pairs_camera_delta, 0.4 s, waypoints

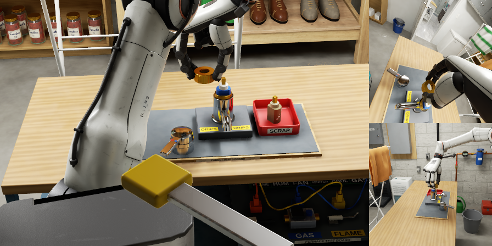R 45 -121 1431, 3 84 55, -92 -19 34, 39, tips 22 35 176, 34 94 178, 8 96 177, -15 61 80, -31 60 73. Camera 858, -3 -84 -54

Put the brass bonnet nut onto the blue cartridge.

position x=+38 y=-34 z=+1 rotation rx=-0.6 ry=-13.6 rz=-8.2 grip=-15 thumb thumb_x=+2 thumb_y=+26 thumb_z=-7 index index_x=-2 index_y=-14 index_z=-4 middle middle_x=+0 middle_y=-12 middle_z=-4 ring ring_x=+0 ring_y=+1 ring_z=+0 little little_x=+1 little_y=+0 little_z=+0
